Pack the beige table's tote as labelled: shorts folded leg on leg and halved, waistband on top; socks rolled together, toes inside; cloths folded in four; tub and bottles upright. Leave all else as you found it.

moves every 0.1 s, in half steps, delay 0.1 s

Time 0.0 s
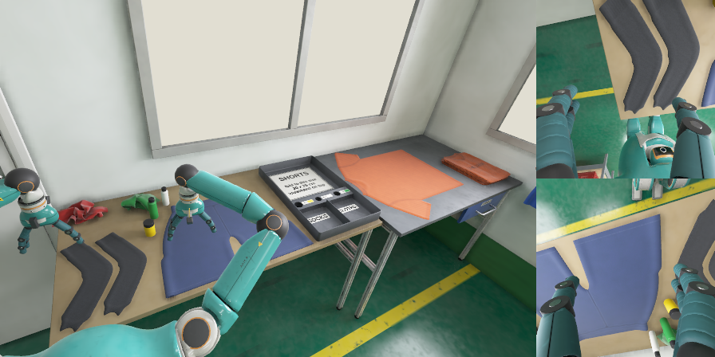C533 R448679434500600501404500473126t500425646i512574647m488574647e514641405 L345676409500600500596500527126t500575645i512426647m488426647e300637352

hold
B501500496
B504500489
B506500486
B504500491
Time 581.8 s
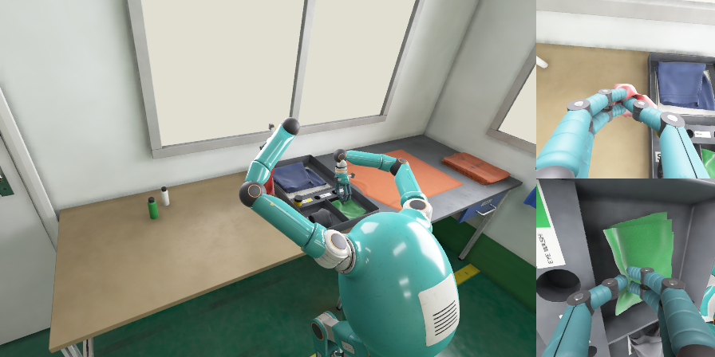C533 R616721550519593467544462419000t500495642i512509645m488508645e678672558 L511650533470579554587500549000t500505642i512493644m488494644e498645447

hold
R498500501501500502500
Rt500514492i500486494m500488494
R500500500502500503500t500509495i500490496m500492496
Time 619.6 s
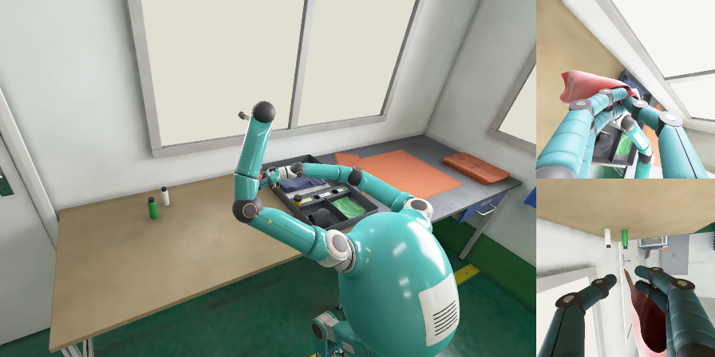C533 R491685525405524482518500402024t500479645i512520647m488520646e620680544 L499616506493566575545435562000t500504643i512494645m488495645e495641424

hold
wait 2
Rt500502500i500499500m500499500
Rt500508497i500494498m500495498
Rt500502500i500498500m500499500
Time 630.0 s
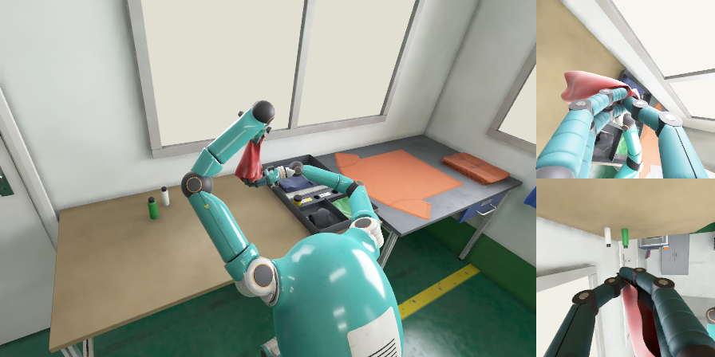C533 R491684525405524483518500402000t500495646i512500645m488505648e618688525 L499616506494566574545435561000t500504643i512494645m488495645e456625427

L505502504 B500503500
R501500502
R501500502
hold
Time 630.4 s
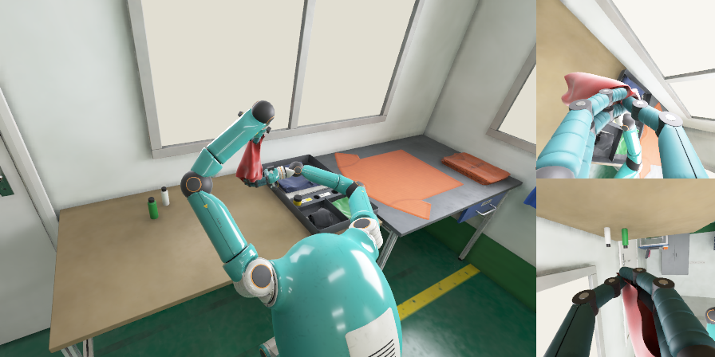C533 R490684525405524483518500402000t500495646i512500645m488505648e618688524 L498616506494566574545435561000t500504643i512494645m488495645e456625427

hold
hold
hold
hold
hold
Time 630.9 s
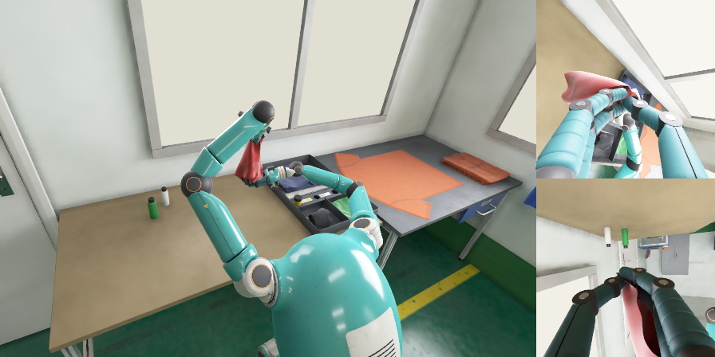C533 R490684525405524483518500402000t500495646i512500645m488505648e618688524 L499616506494566574545435561000t500504643i512494645m488495645e456625427

hold
hold
hold
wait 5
R503496500505500496500 L490502497501498494500
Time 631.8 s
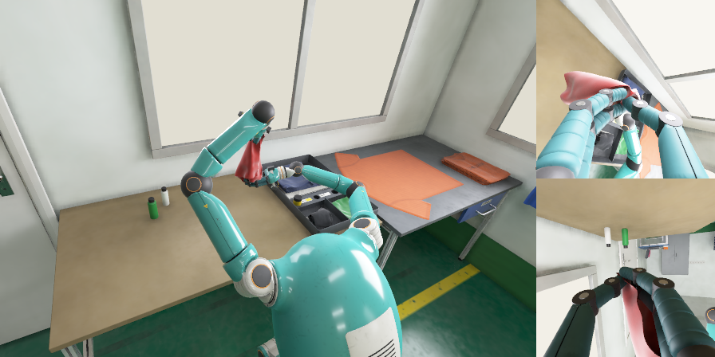C533 R490684525405524483518500402000t500495646i512500645m488505648e618688524 L499616506494566574545435561000t500504643i512494645m488495645e456625427

R505490504510502493500 L478504494499496488500
R506484505514504492500 L465506489499494481500
R508482504519504489500 L458508486498492474500
R508480504519504486500 L457512485497492472500
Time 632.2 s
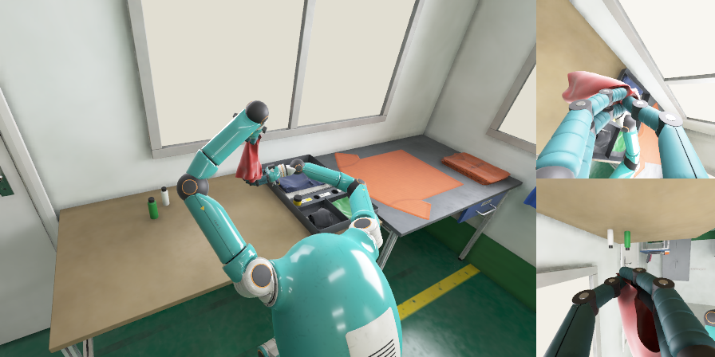C533 R492682526406531487516508402000t500495646i512500645m488505648e619681524 L493617504499567574536431563000t500504643i512494645m488495645e450628424

R509476506519504486500 L455512486498492474500
R509478506521502487500i500485491 L456514487498490474500
R508478504521502487500 L459514488496490474500
R506476505519504486500 L462516488497492472500
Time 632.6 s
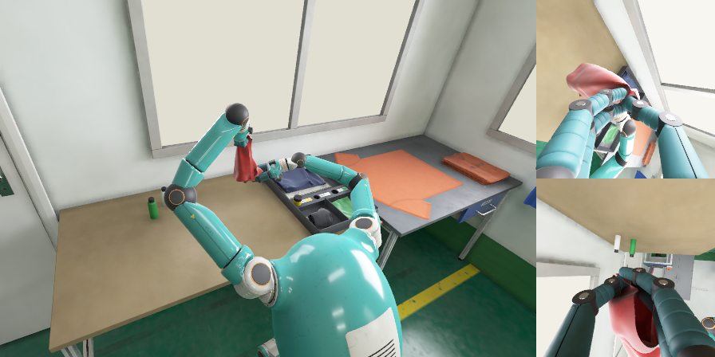C533 R494677527409542494515521403000t500495646i512499645m488505648e618673524 L484620501508568573516427566000t500504643i512493645m488495645e442634419

R505474504521504487500 L465516489498492474500
R504474502521504487500 L465518489498492474500
R504476502519504486500 L467518492498492474500
R501474502521504485500 L468522494498490474500
